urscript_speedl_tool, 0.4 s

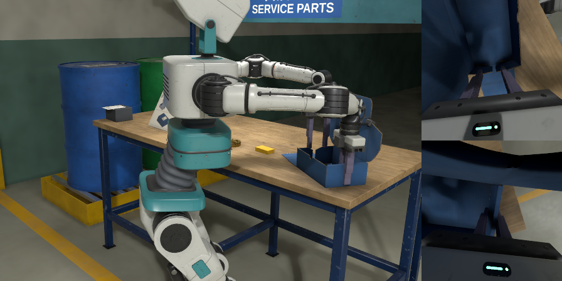R 470 518 1404, 0 100 1, 23 1 -97, 20. L 424 455 1628, 1 100 0, -98 1 -20, 53. Base. Camera 542, 0 26 96, 100 -1 0

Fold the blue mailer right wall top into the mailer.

speedl(in_tool([0.000, 0.000, 0.000, 0.01, 0.00, 0.01]), a=5) # right
rq_move(230) # right
speedl(in_tool([0.000, 0.000, 0.000, 0.00, 0.00, 0.00]), a=5) # left
rq_move(148) # left
set_base([0.000, 0.000, 0.000])
